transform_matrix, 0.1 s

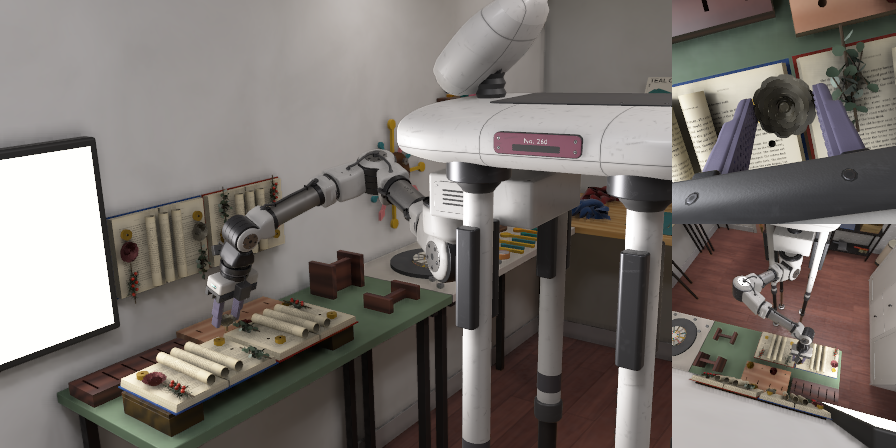R 743 177 126, 35 0 -94, 0 -100 0, 46. Base. Camera -456 1153 723, 64 -73 -25, -76 -65 -5
matrix: 0.938 -0.001 0.347 0.743 -0.001 -1.000 -0.001 0.177 0.347 0.000 -0.938 0.126; gripper: 0.046
base: 0.000 0.000 0.000

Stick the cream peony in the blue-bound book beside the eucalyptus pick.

matrix: 0.940 -0.001 0.342 0.705 -0.001 -1.000 0.000 0.200 0.342 -0.001 -0.940 0.126; gripper: 0.043
